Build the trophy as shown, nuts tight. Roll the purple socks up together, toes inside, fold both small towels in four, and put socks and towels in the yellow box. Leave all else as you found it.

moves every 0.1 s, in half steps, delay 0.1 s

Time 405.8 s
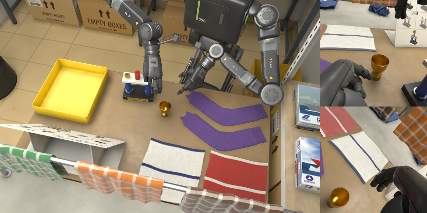C558 R497744433500600501511501401073t515502624i524591625m506590626r490541566l479540559e443686518 L524771454429570508511501599061t515505625i515401625m506456574r490459566l478461560e620754427

R532524476498464501500
R527538479500468500500
R524554486500470500500
R517566490499472498500
R513566495499476498500
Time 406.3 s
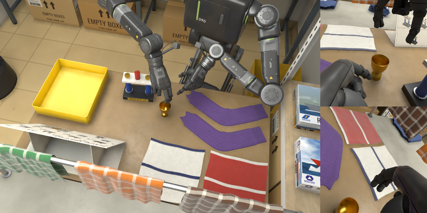C558 R504753427499600501539501408073t515502624i524591625m506590626r490541566l479540559e446691510 L524771454429570508511501599061t515505625i515401625m506456574r490459566l478461560e620754427

R510556497500482500500
R508540498500488500500
R507526500500492500500
R503510501
Re500498500
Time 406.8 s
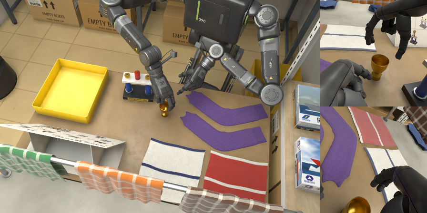C558 R506764426500600501550501414073t515502624i524591625m506590626r490541566l479540559e446700507 L523771454429570508511501599061t515505625i515401625m506456574r490459566l478461560e620754427

R501498502
hold
hold
R501508502
R501520502
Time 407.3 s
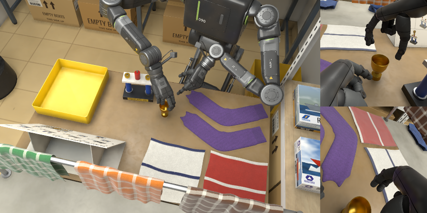C558 R506765426500600501550501414073t515502624i524591625m506590626r490541566l479540559e446699507 L524771454429570508511501599061t515505625i515401625m506456574r490459566l478461560e620754427

R499532503
R499536503
R499540503e501518497
R501540502e505516492
R501532502
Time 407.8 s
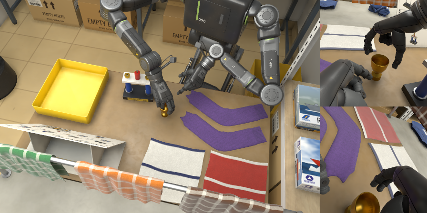C558 R506774426500600501550501414073t515502624i524591625m506590626r490541566l479540559e447703506 L523771454429570508511501599061t515505625i515401625m506456574r490459566l478461560e620754427

R501520502
R499508503
hold
hold
hold
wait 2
